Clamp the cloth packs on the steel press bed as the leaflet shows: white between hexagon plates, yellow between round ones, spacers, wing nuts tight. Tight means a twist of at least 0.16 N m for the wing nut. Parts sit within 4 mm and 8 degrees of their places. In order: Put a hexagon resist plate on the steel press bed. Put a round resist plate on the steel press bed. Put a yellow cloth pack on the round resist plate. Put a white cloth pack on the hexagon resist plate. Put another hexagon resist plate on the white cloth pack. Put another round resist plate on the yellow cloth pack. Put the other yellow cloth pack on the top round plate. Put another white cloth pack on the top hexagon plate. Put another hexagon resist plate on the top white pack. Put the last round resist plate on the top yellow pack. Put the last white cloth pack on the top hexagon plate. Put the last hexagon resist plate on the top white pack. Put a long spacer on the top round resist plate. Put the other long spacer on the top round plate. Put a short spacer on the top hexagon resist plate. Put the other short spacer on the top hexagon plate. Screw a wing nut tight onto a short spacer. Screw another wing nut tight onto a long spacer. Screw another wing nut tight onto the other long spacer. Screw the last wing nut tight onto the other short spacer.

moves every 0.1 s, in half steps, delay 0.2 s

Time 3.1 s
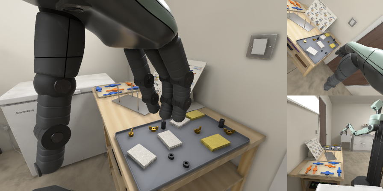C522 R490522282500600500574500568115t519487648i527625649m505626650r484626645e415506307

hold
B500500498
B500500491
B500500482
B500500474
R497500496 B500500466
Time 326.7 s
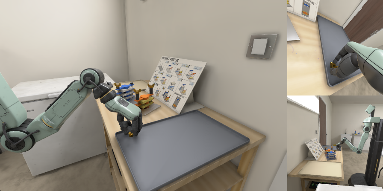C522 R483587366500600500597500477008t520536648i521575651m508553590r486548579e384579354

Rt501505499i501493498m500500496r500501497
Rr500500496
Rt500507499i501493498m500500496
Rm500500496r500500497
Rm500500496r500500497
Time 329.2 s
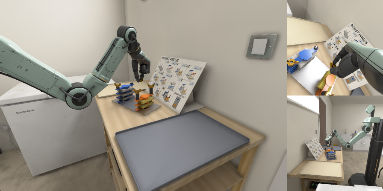C522 R491550446500600499549501587007t519537649i521573650m508554578r486550569e427552386

R451512578504462501500t502507498r500501500
R471526543502472500500
R489526516502484500500
R497514504502494500500
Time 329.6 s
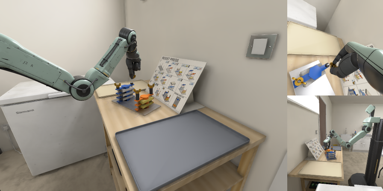C522 R478552468500600499516501599007t519537649i521573650m508554578r486551569e425547396

R500504500t500505499i501495499
R500500502502500500500t499503499i500497499m500499501r500499501
Rm500499503r500499502
R500500500i500496499r500499503
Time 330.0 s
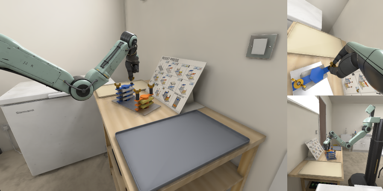C522 R477555470500600499508501600006t521538648i521573650m508554578r486551569e425548396

Rt500504499
hold
hold
hold
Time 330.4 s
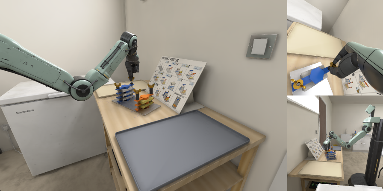C522 R477556470500600500508500600007t520537648i521573650m508553581r486550572e425548396

R500504500
R498508500m500500501r500500501
R498510500
R500508500
R500508500
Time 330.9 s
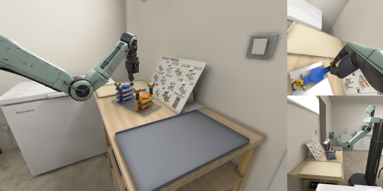C522 R477556470500600500508500600007t520537648i521573650m508553581r486550572e424548396

R500506500
R500504500
R500502500
hold
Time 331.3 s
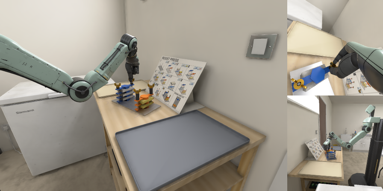C522 R477558470500600500508500600007t520537648i521573650m508553581r486550573e424549396

hold
R500500500500526500500
R500500500500554500500
R500500500500574500500
R500500500498582500500
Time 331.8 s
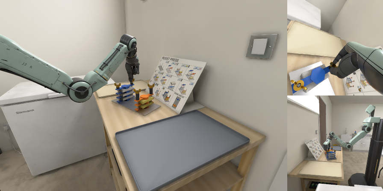C522 R477558470499600500516500599006t520537648i521573650m508553581r486550573e422550396

R500500500498574498500
R500500498500556498500t501504499i501495499r500500499
R500500498500530498500t502505499i501494499m500500499r500500498
Rm500500498
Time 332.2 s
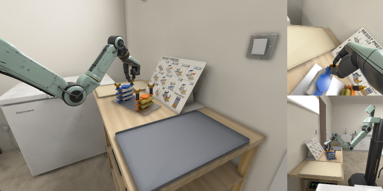C522 R477558470499600500562500578006t519538648i521573650m508553581r486550573e413555398

Rt502505499r500500498
Rm500500498
Rt501504499i500496498
R496498501t500501500i500499500m500500501
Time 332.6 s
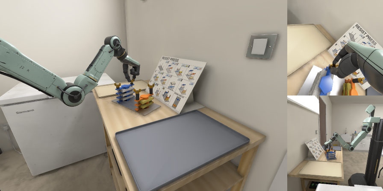C522 R477558470500600501576499565005t519538648i521572651m508553579r486550571e411556399

R493498505498496500500t500499500i500501500m500500501r500500501
R494496511
R496496518500496500500t500499500
R501498523500496500500t501499500i500501500
R507500526500496500500t501497500i500504500
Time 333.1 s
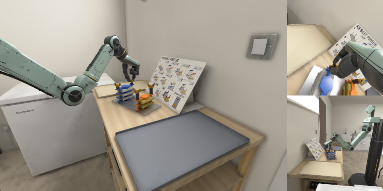C522 R476558471500600500575500566007t519537648i521574651m508553580r486550571e411556400

R514498529502494500500t502494500i499508500m500500503r500499503
R523498529t502491500i498510500m500499506r500499505
R530498523500496500500t502492499m500500506r500499506
R536500512500496500500t502496499m500500506r500499505
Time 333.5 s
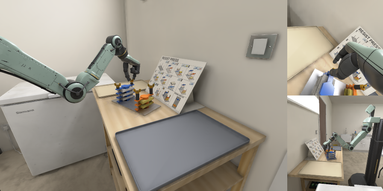C522 R477557477500600500572500569016t518530649i521577651m508553581r486550572e413553402

R536500495500496498500t501501499i500501499m499500503
R533500480500496498500t498505499m499500503r500500502
R523502468500496500500t493506500
R515502458500496500500t491506500m500500501
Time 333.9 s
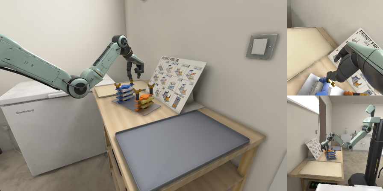C522 R483557480500600500571501571031t524518649i520585651m508552587r486548578e417548404

R499504455500494500500t486501500
R483506462500494500500t487496500
R468506477500494500500t487491501
R460504496500494500500t493491501
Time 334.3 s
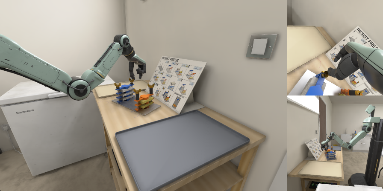C522 R486557475500600500569500572017t528532647i520585650m508552589r486549579e419550400

R463502513498494500500t498493501
R471502523498494500500t502494502
R483500531t504496502
R495500536500496500500t506498501
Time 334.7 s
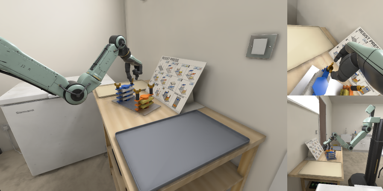C522 R479558472500600500566500576024t511525648i520585650m508552589r486549579e415554399

R510500533500496500500t508501501
R521500527502496500500t508504500
R532500515502496500500t507507500
R536502501500496500500t504510499
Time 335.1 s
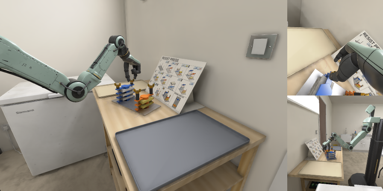C522 R478558478500600499563500578032t515517649i520585650m508552589r486549579e415551402

R533502486500496500500t499511499
R528502473502496498500t495510499
R520502461502496498500t492507499
R505502458500494500500t491502499
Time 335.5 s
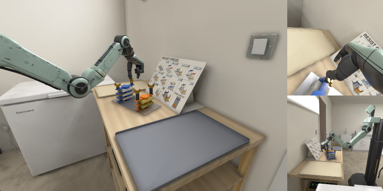C522 R483558480499600499560501580026t529523649i520585650m508552589r486549579e419548403

R487504463t490497500
R473504472500494500500t491493501
R464502488500494500500t495491501
R462502505498496500500t498491501
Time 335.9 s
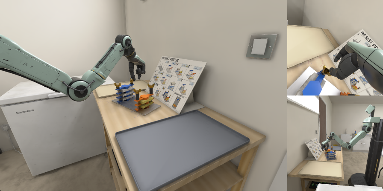C522 R485558473500600500558500581014t520535647i520585650m508552589r486549579e419551399

R468500518498496500500t501492501
R476502528500496500500t503493501
R491500535500496500500t505496501
R505500536500496502500t507499500
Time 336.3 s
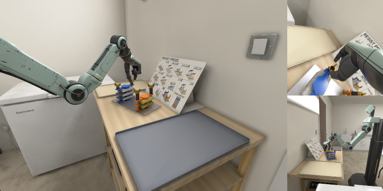C522 R478558472500600500555500583022t513527648i520585650m508552589r486549579e416553398

R518500530500496500500t507502500
R529500520502496500500t506505500
R533500507502496500500t503508500
R537500491500496498500t499510499
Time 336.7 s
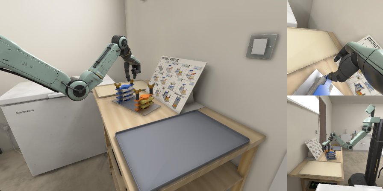C522 R478558480500600499552501585032t519517649i520585650m508552589r486549579e417550402

R531502478500496498500t495509499
R525502466500494498500t492507499
R510502459t491502500
R494502458500496500500t490498500
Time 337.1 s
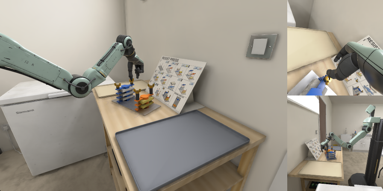C522 R483558481500600499550501587024t528525649i520585650m508552589r486549579e421547402

R478504467500494500500t490493501
R465504481500494500500t494491501
R462502498500494500500t498491501
R465502513t501492501
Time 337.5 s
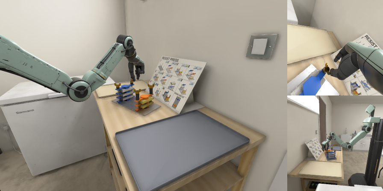C522 R483558472500600500546500589017t517532647i520585650m508552589r486549579e420551398

R474500525500496502500t503494501
R485500532500496502500t505496501
R499500535500496500500t507499500
R512500533500496500500t507502500
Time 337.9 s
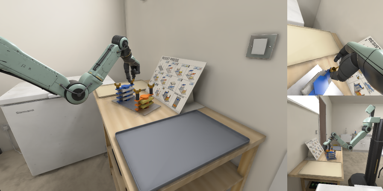C522 R476558474500600500543500590026t513523648i520585650m508552589r486549579e417553398

R523500525500496500500t506505500
R532500513500496498500t504508500
R537500497502496498500t500510499
R536502483502496498500t496509499
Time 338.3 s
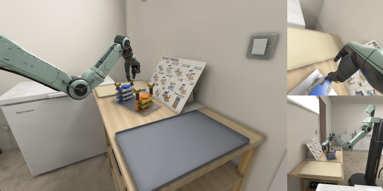C522 R477558481499600499540501592032t522517649i520585650m508552589r486549579e419548402

R529502469500496498500t493508499
R516502460500494500500t491503499
R500504459t490499500
R485504464500496500500t490493501
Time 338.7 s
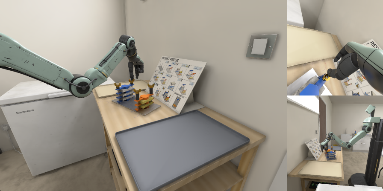C522 R483558479500600500537500593019t527530648i520585650m508552589r486549579e422547401

R474504476500494500500t494491501
R472502488500494500500t498490501
R478500498500496500500t501492501
R484500501500496502500t502494501
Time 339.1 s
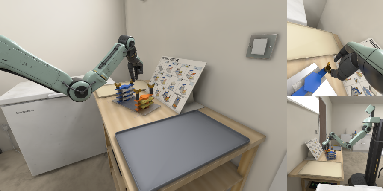C522 R481558472500600500534500594019t515531648i520585650m508552589r486549579e421550397

R491502502t504496501
R498500502t505497501
Rt505498501
Rt505500500
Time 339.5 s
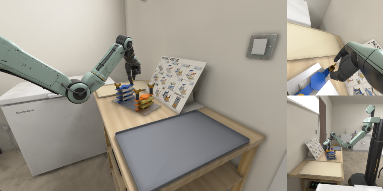C522 R478559472500600500531500595026t514523648i520585650m508552589r486549579e420552396

Rt504501500
R498500498500504500500t502503500i500497501
R499500496500508500500i500494501
R497498495500514500500i500494500
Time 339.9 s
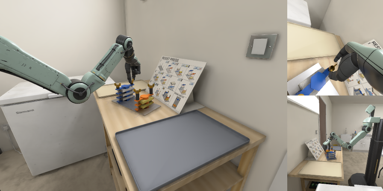C522 R478558472500600500531500595028t518521649i520585650m508552589r486549579e420551397

R497498495500520498500t501507499i500496499m500500499
R497500493498530500500t502516497i501490496m500500497r500500497
R497500493498542500500t503524494i503482493m500500496
R499498496500556500500t502523494i503480493m500500496r500500496
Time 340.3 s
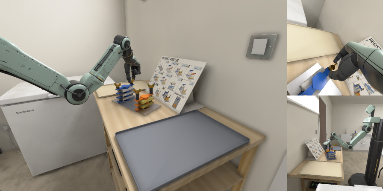C522 R477558471500600501541499591023t518524649i520579650m508552589r486549579e418553396

R498498498500566500500t502517496i502487497m500500496r500500497
R498500500498572500500t503513497i502490498m500500496r500500497
R498502500498572500500t504514496i502487496m500500496r500500497
R498504500498572500500t505517495i502486495m500500496r500501497
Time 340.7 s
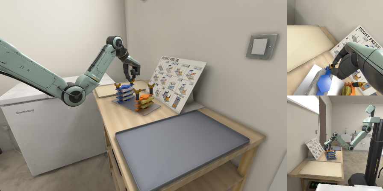C522 R477558470499600501573500568000t518540646i522567646m508552584r486549575e412556398

R498504500498572500500t505514496i501488496m500500496r500501497
R498504498498562500500t507511497i501491497m500500497r500501497
R500504498498546502500t507507499i500494498m500501497r500501497
R501504496498534502500t508503500i499498499r500501497
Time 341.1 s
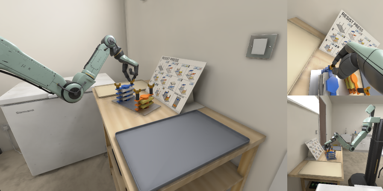C522 R477558470500600501598499521000t513541646i523567648m508552579r486550571e407554405

R499504496498526502500t509501501i499500500m500501498r500501498
Rt510499501i498503501m500501499r500501499
R497504493498506502500t511498501i498504501
Rm500500501
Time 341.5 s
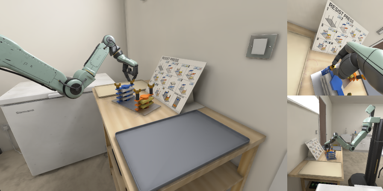C522 R477558471501600501600499494001t509540646i523567647m508554576r486551568e406551410

R499504494t511498502m500500502r500500501
R499504494498502502500t509499501
R497504493498476502500t509498502i498506502m500500502r500499503
R499504494498442502500t508494502i497511502m500499506r500499506
R499500494498424500500t508491502i497514502r500499506
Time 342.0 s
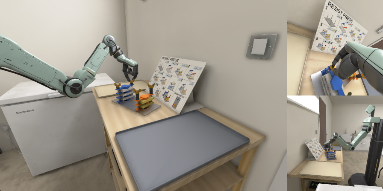C522 R477558471500600501600500496002t509539646i523567647m508554577r486551568e406551410

R501496496500422500500t507491502i497514502m500499509r500499507
R502480498500438500500t504494501i498510501r500499506
R500466498500458500500t502498501i499503501m500500506r500499505
R500470500502478500500r500499502
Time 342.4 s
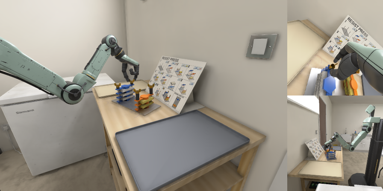C522 R477557470500600500588500548017t518531648i520582650m508552586r486550576e409555402

Ri500498500
hold
hold
hold
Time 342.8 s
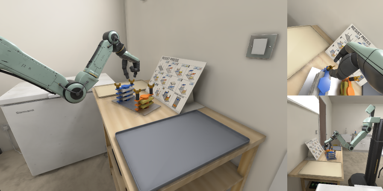C522 R477552470501600500580499560019t519530649i520583650m508553590r486548580e413553402

R495464505500494500500
R487428516500488500500t500496500i500503500
R466412544500482500500t500493500i500507500
R446418573498478502500t500490500i499510500
R435428587498480502500t500489500i499511500
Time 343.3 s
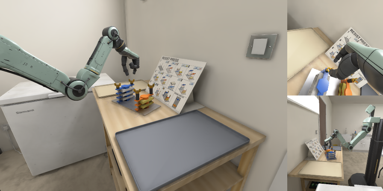C522 R476547471501600501578499562019t519530649i520583650m508553590r486548580e415550405

R438442583500482500500t501489500i500511500
R452458564502486500500t500492500
R469470543502490500500
R486484520
